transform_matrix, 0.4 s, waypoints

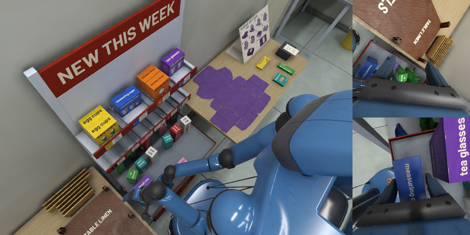R 366 187 751, 0 34 -94, 100 0 0, 73. L 398 350 1003, 34 40 -85, 77 40 49, 79. Base. Camera 191 387 2160, 28 -40 -87, -74 -67 7
right matrix: 0.000 1.000 0.000 0.366 0.940 0.000 0.340 0.187 0.340 0.000 -0.940 0.751; gripper: 0.073
left matrix: -0.541 0.771 0.337 0.398 0.823 0.402 0.401 0.350 0.174 0.494 -0.852 1.003; gripper: 0.079
base: 0.000 0.000 0.000

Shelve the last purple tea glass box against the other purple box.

right matrix: 0.000 1.000 -0.001 0.366 0.927 0.001 0.375 0.176 0.375 -0.001 -0.927 0.800
